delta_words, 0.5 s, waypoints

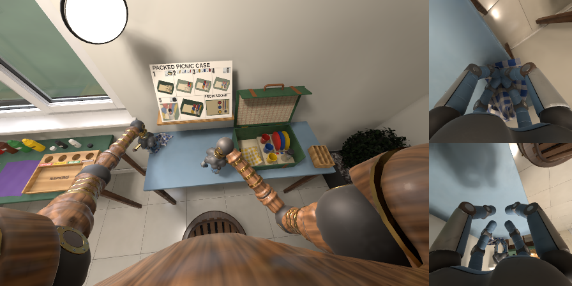R -21 837 374, -25 96 11, -91 -20 -37, 36, tips 0 -28 179, 28 0 179, 0 28 179, -27 0 179. L -483 989 572, 0 100 -1, -97 0 -24, 1, tips 0 12 173, 11 -1 173, 0 -9 171, -9 2 171. Base. Camera 1005, 0 84 54, 100 0 0

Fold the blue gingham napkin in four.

R right 0 open 1t500500500i500500500m500500500r500500500 L up 29 tipaway 0 close 1t500481487i470501477m500527479r527498479 B500500500
